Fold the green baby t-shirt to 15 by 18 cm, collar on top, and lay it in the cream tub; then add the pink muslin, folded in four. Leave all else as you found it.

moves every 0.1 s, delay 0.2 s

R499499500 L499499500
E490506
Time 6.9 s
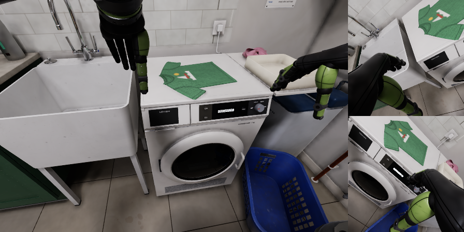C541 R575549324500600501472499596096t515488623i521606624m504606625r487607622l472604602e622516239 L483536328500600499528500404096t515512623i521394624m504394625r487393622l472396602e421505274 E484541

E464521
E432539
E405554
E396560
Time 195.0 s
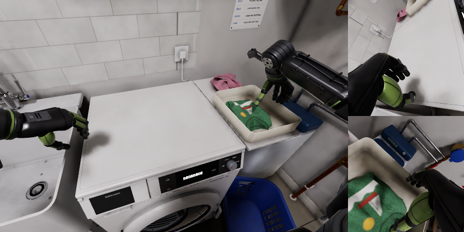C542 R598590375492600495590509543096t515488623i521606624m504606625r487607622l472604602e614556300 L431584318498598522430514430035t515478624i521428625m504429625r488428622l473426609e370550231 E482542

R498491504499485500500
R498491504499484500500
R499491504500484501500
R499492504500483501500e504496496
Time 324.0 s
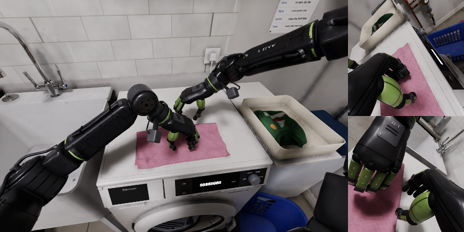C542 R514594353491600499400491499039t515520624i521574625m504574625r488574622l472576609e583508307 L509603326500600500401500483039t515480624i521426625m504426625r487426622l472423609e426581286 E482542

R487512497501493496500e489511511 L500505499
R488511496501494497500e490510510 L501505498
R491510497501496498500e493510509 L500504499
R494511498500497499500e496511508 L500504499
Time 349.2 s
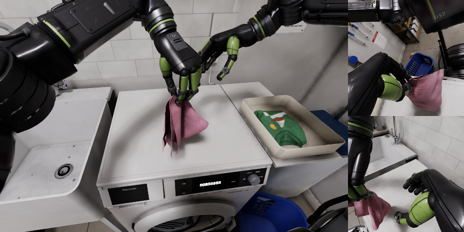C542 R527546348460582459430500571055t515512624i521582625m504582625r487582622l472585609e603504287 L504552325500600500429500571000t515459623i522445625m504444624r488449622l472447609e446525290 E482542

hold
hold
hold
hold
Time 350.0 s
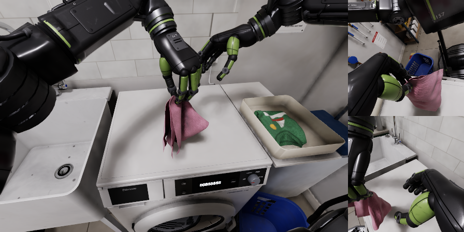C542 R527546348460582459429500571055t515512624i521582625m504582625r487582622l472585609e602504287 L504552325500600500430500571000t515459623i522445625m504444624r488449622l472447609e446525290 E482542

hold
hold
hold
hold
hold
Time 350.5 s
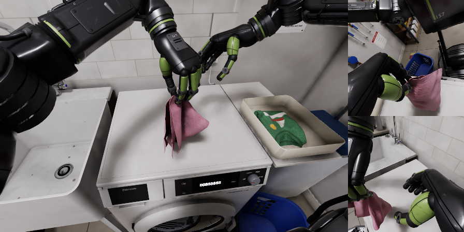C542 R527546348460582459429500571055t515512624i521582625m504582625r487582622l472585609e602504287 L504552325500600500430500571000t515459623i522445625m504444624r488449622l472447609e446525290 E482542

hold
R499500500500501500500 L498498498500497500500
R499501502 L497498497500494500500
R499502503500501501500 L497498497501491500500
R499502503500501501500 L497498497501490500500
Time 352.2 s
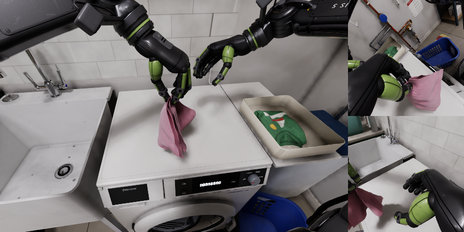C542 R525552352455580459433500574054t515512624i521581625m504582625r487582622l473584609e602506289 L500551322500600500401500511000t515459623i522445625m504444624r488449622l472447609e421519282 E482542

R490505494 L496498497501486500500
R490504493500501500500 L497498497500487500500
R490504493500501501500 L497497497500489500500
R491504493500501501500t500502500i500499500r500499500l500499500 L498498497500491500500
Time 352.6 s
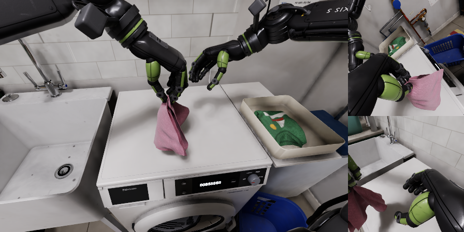C542 R522555350454580460434500575053t515513624i521581625m504581625r487582622l472584609e601505289 L498550322500600500401500489000t515459623i522445625m504444624r488449622l472447609e416515277 E482542

R492503493t500501500m500499500 L498498497500493500500e497492493
R492502494 L498498498501495500500
R493502495 L498499498501497500500
R494502496
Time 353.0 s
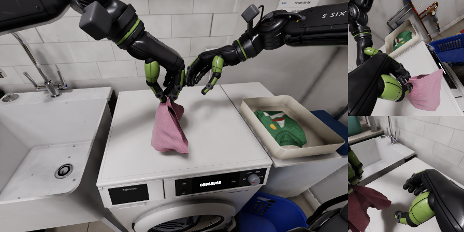C542 R518557347453579460435500576052t515514624i521580625m504580625r487581622l472583609e601505289 L497549321500600500403500476000t515459623i522445625m504444624r488449622l472447609e414512274 E482542

R497500497500501500500
R499499498
R499499498500500500500
hold
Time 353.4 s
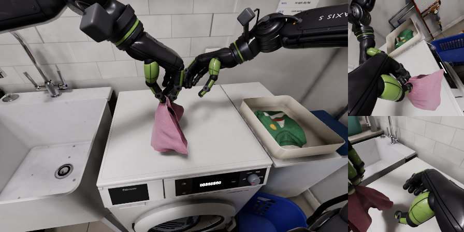C542 R516558346453579461436500577051t515514624i521580625m504580625r487581622l472582609e601504289 L497550321500600500403500475000t515459623i522445625m504444624r488449622l472447609e413511273 E482542

hold
R500498499
hold
hold
hold
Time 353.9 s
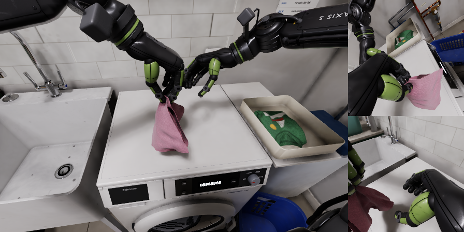C542 R516558346453579460436500577051t515514624i521580625m504580625r487581622l472582609e600504289 L497550321500600500403500475000t515459623i522445625m504444624r488449622l472447609e413511273 E482542

hold
hold
hold
hold
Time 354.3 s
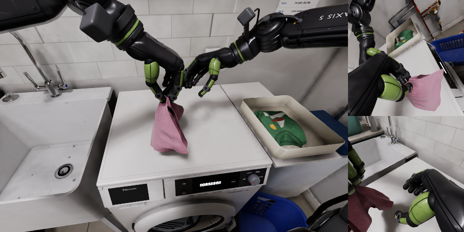C542 R516558346453579460436500577051t515514624i521580625m504580625r487581622l472582609e600504289 L497550321500600500403500475000t515459623i522445625m504444624r488449622l472447609e413511273 E482542

hold
hold
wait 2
R496500496500497500500
R492501494499493501500
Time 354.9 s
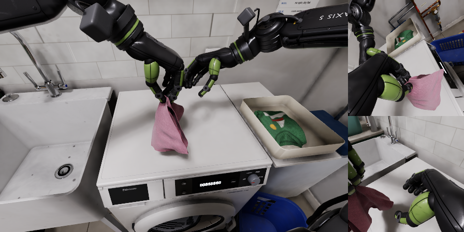C542 R516558346453579460436500577051t515514624i521580625m504580625r487581622l472582609e600504289 L497550321500600500403500475000t515459623i522445625m504444624r488449622l472447609e413511273 E482542

R489502492499490501500
R488503491499489501500
R487504491499490501500
R487504490499490501500
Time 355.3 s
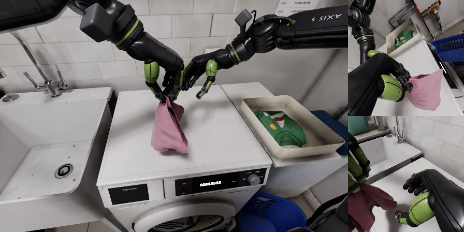C542 R514558344456578455429500570051t515514624i521580625m504580625r487581622l472582609e599506293 L497550321500600500403500475000t515459623i522445625m504444624r488449622l472447609e413511273 E482542

R489504490500492501500
R490504490500495501500t500501500r500499500
R492505491i500499500
R494506492l500499500
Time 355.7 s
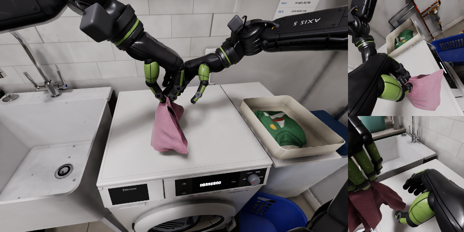C542 R509561340462577448419500559051t515514624i521580625m504580625r487581622l472582609e596507297 L497550321500600500403500475000t515459623i522445625m504444624r488449622l472447609e413511273 E482542

R494507492m500499500
R494508492t500501500r500499500
R495509492i500499500
R496508492l500499500
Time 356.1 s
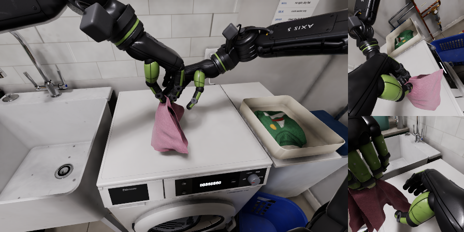C542 R506564337463576447418500558050t515515624i521579625m504580625r487580622l472582609e596508298 L497550321500600500403500475000t515459623i522445625m504444624r488449622l472447609e413511273 E482542

R496507493m500499500
R496507494t500501500r500496500l500495500
R497506495i500499500r500499500l500499500e501505503
R498504496e501504502
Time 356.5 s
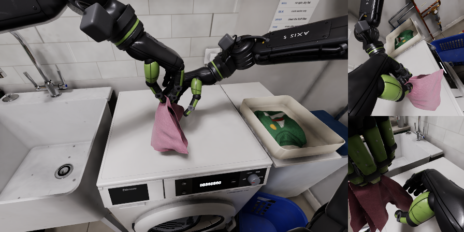C542 R504568334463576447418500558049t515515624i521579625m504579625r487579622l472581609e596509299 L497550321500600500403500475000t515459623i522445625m504444624r488449622l472447609e413511273 E482542

Re500502502
hold
hold
hold
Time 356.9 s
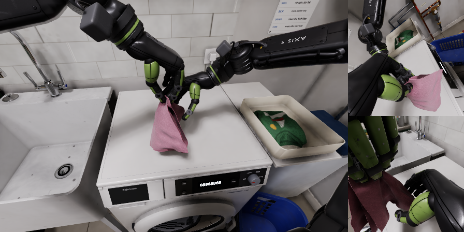C542 R503570333463576447418500558047t515516624i521578625m504578625r487578622l472580609e596510300 L497550321500600500403500475000t515459623i522445625m504444624r488449622l472447609e413511273 E482542

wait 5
Rt500502500i500499500m500499500r500494500l500495500
Rt500506500i500497500m500498500
Rt500501500i500499500m500499500
Rt500506499i500496499m500497499r500498500l500497500
Rt500499500i500499500m500499500r500498500
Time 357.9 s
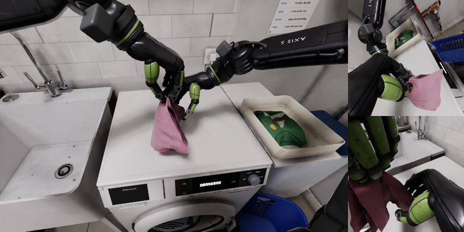C542 R503570333463576447418500558044t515518624i521577625m504577625r487574622l472576609e596510300 L497550321500600500403500475000t515459623i522445625m504444624r488449622l472447609e413511273 E482542

Rt500504500i500498500m500499500
Rt500501501i500498501m500497501r500501500l501501500
Rt500503500i500499500m500499500r500499500l501499500
Rt500499500i500498500m500497500r500501500l500501500
Rt500499500r500501500
Rt500501500i500499500m500499500r500497500l500497500
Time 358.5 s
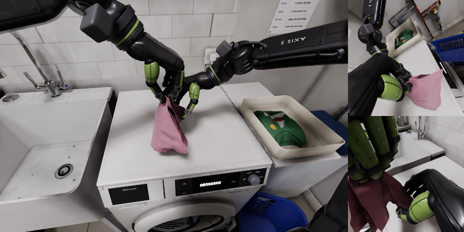C542 R503570333463576447418500558036t515522624i521572625m504573625r487571622l472573609e596510300 L497550321500600500403500475000t515459623i522445625m504444624r488449622l472447609e413511273 E482542

Rt500506499i500497499m500499499r500496500l500496500
Rt500501500i500499500m500499500r500495500l500495500
Rt500505499i500497499m500498499
Rt500499501i500499501m500497501r500502500l500502500
Rt500502500i500499500m500499500r500499500l500500499
Rt500508499i500497500m500498500l500499500
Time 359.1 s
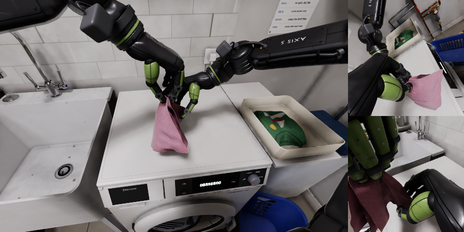C542 R503570333463576447418500558029t515526624i521569625m504571625r487567622l472569609e596510300 L497550321500600500403500475000t515459623i522445625m504444624r488449622l472447609e413511273 E482542

Rt501512497i500494499m500497499r500496500l500496500
Rt501512497i500494499m500496499
Rt501508498i500494499m500496499r500497500l500497500
Rt500505499l500498500
Ri500497500m500497500r500498500l500498500
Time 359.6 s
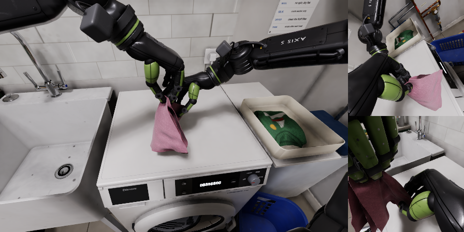C542 R503570333463576447418500558014t516537622i521564624m504567624r487564622l472567609e596510300 L497550321500600500403500475000t515459623i522445625m504444624r488449622l472447609e413511273 E482542

Rt500503500i500497500r500498500l500498500
Rm500498500r500498500l500497500
Rt500503499i500497499m500497499r500497500
Rt500503499i500497499m500497500r500497500l501497500
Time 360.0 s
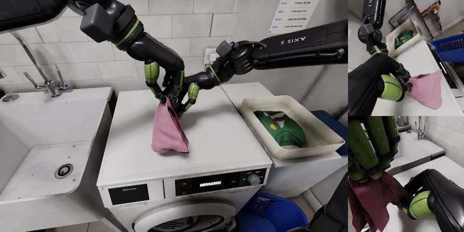C542 R503570333463576447418500558005t516542621i521559624m504563624r488562622l472564609e596510300 L497550321500600500403500475000t515459623i522445625m504444624r488449622l472447609e413511273 E482542

hold
hold
Rt500503499i500497499r500499500l500499500
Rt500504499m500498499r500499500
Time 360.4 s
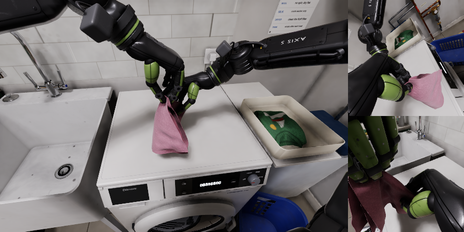C542 R503570333463576447418500558002t516543621i521558624m504561624r488559622l473560609e596510300 L497550321500600500403500475000t515459623i522445625m504444624r488449622l472447609e413511273 E482542

Rl500499500
Rr500499500
Ri500496499
hold
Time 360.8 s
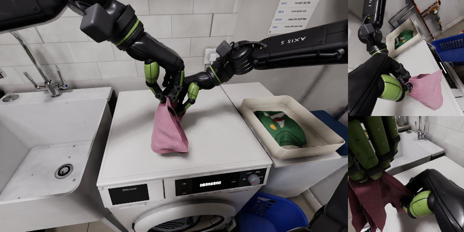C542 R503570333463576447418500558001t516543621i521558624m504560624r488557622l473559609e596510300 L497550321500600500403500475000t515459623i522445625m504444624r488449622l472447609e413511273 E482542

hold
Rt500504499l500499500
hold
hold
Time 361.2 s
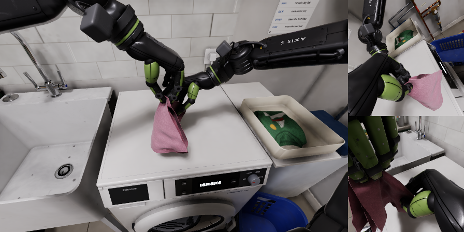C542 R503570333463576447418500558001t516543621i521558624m504560624r488557622l473559609e596510300 L497550321500600500403500475000t515459623i522445625m504444624r488449622l472447609e413511273 E482542

Rm500498500r500499500
Ri499495499
hold
Rt500505498m501498499r500499500l500499500
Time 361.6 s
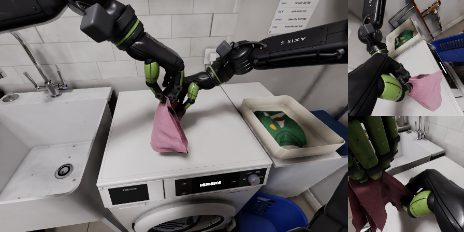C542 R503570333463576447418500558001t516543621i521558624m504560624r488557622l473558609e596510300 L497550321500600500403500475000t515459623i522445625m504444624r488449622l472447609e413511273 E482542

Rt500506498i500495498m501497499
hold
hold
hold
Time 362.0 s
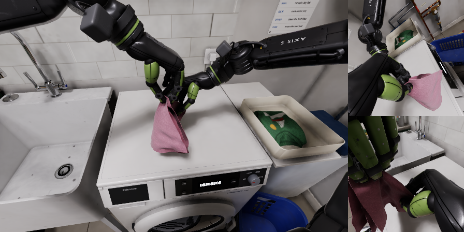C542 R503570333463576447418500558001t516543622i521558625m504559624r488555622l473557609e596510300 L497550321500600500403500475000t515459623i522445625m504444624r488449622l472447609e413511273 E482542

hold
hold
hold
hold
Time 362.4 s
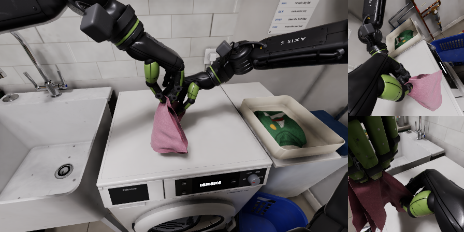C542 R503570333463576447418500558000t516543622i521558625m505559624r488555622l473557609e596510300 L497550321500600500403500475000t515459623i522445625m504444624r488449622l472447609e413511273 E482542

hold
R498498501502498499500 L498500499
R495498505504496498500 L496502500
R493498507506495498500 L494504501
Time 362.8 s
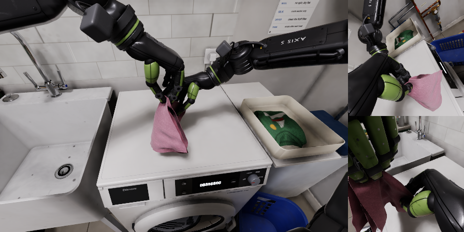C542 R503570333463577448418500557000t516543622i521558624m505559624r488555622l473557609e596510300 L497550321500600500403500475000t515459623i522445625m504444624r488449622l472447609e413511273 E482542

R493497508507495498500 L493504501
R493497509507494498500 L493504501
R492496510508493498500 L492505501
R491496510508493497500 L492506502
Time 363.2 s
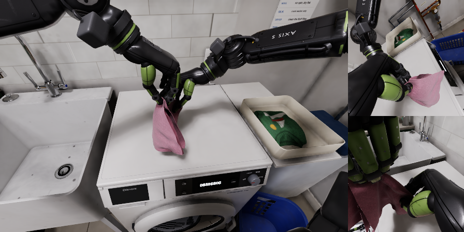C542 R501570337469582452414498551000t516543622i521558625m505559624r488555622l473557609e592509302 L495552322500600500403500475000t515459623i522445625m504444624r488449622l472447609e412512273 E482542

R490496510509493497500 L492506502
R490496509509493497500 L491505502
R490496508508493497500 L492505501
R491497508508493498500 L493505501
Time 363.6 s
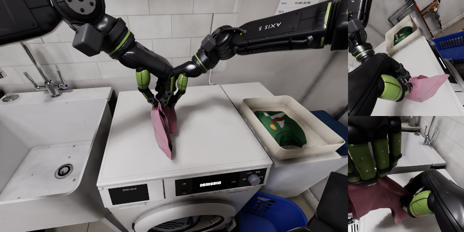C542 R498569343478589460409495540000t516543622i521558625m505559624r488555622l473557609e585507305 L492555323500600500403500475000t515459623i522445625m504444624r488449622l472447609e410515273 E482542

R491497507508493498500e491505507 L493505501
R491496506508494498500e493507508 L493505502
R491496506507495498500e491503506 L493505502500501500500
R490496505508494498500e488500506 L492504501500503500500
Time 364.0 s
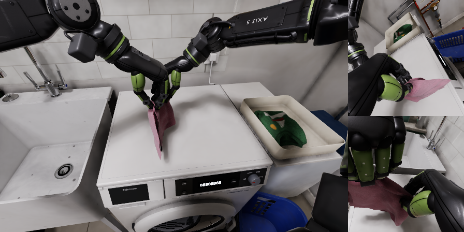C542 R494568347485594469405495529000t516543622i521558625m505559624r488555622l473557609e580507308 L489557324500600500403500475000t515459623i522445625m504444624r488449622l472447609e408516273 E482542

R488496504508493497500e490504507 L492505501500504500500
R488496504508493497500e492510510 L493505501500505500500
R488496504508493498500e494513511 L493505501500506500500
R489496504508494498500e494515512 L493505502500506500500
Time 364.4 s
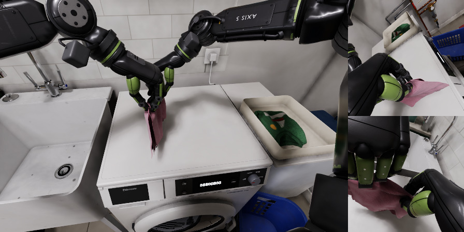C542 R490567350492597479402496519000t516543622i521558625m505559624r488555622l473557609e576508311 L486560326500600500402500479000t515459623i522445625m504444624r488449622l472447609e406519274 E482542

R488496503507494498500e494517513 L493505502500507500500
R489496502507494498500e494519513 L494505501500507500500
R490496502507494498500e494520513 L494504501500506500500
R491497501506495498500e494523513 L495503500500506500500
